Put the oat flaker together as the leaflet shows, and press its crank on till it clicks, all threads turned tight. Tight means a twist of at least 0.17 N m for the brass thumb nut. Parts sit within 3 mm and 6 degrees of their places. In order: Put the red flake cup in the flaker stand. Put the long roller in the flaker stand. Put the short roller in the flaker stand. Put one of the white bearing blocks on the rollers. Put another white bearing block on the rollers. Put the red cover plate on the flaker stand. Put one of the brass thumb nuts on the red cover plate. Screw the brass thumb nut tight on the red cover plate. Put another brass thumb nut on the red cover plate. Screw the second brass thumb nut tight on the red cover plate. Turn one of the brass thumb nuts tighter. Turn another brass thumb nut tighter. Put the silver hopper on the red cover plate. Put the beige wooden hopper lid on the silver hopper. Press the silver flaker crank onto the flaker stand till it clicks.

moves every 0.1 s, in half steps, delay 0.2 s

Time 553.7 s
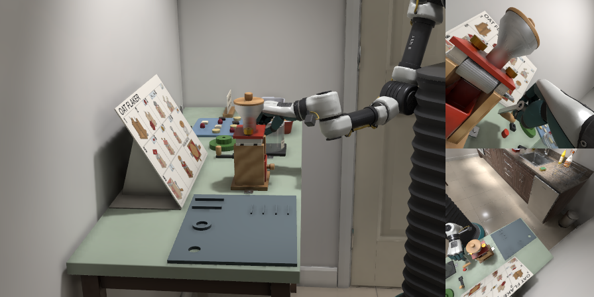C519 R521626653443579525422439516000t516539623i517550624m507545563r490543556l478542551e634610682

R500496484
hold
hold
R503496500
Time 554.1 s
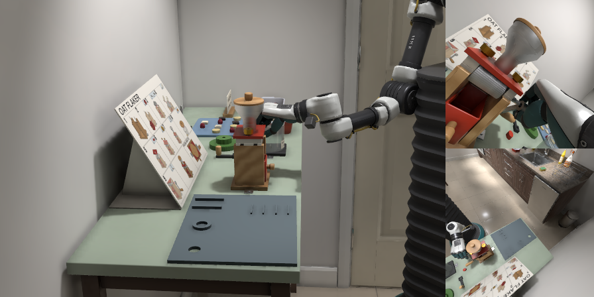C519 R521626649443579525422439516000t516539623i517550624m507545563r490543556l478542551e633609678

hold
R503496497
R502496491
R501494487
R500494484
R499494486t502510497i502490496
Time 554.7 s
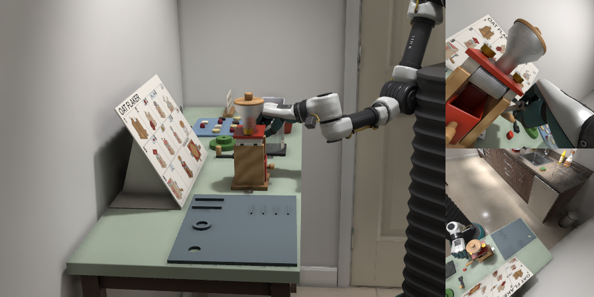C519 R521626648443579525422439516000t516539623i517550624m507545563r490543556l478542551e633609677

Rt503512496i502489495
Rt503513495i502487494
R504494495t503514495
hold
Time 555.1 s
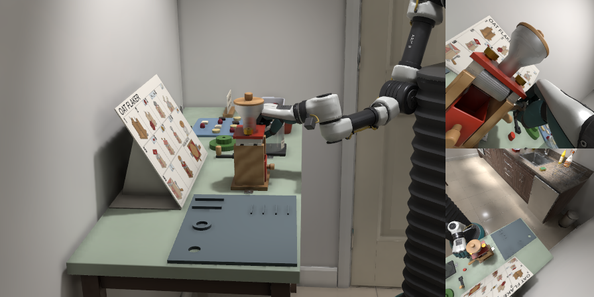C519 R520626647443579525422439516000t515539623i517550624m507545563r490543556l478542551e632608676

R504494501
R506494511
R508494521t502514495
R509496529503496497500
